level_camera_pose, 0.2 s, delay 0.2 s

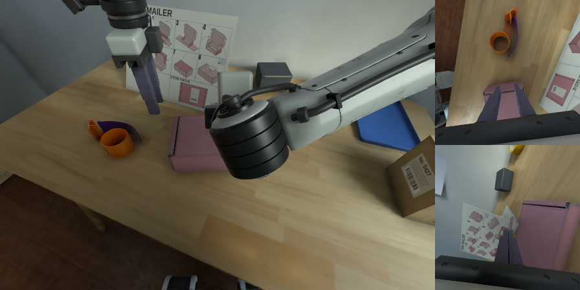R 20 256 338, -4 50 87, 2 87 -50, 0. L -150 266 355, 0 100 -1, -4 1 100, 35. Base. Head 0 50. Camera 423, 0 77 64, 100 0 0
R505564335496550587502587450000 L462566339500600499496501600035 B500500500 E500500

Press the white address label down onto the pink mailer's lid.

R504565328496550587502587450000 L465566339500600500495500600035
